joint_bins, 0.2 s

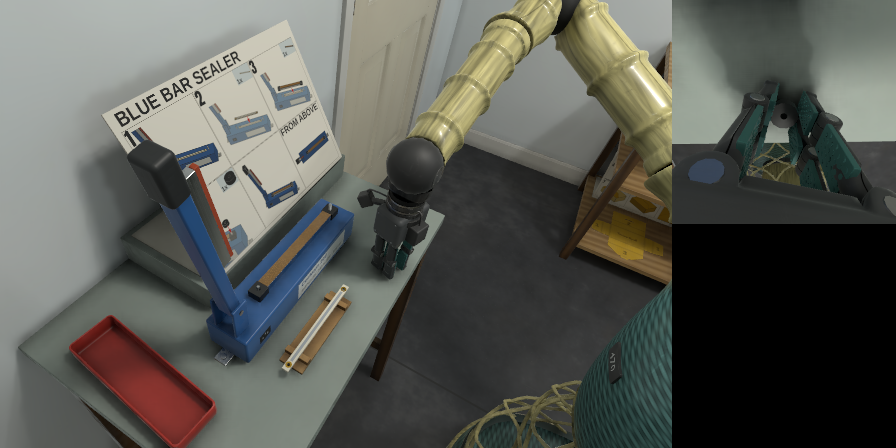R joints 119 40 63 126 -76 -72 -77, 572 -89 19, 0 0 -100, -41 -91 0, 23. Torso joints 458. Camera 503 452 657, 23 -66 -72, -91 -40 8

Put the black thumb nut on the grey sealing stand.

128 128 128 128 128 128 129 91 128
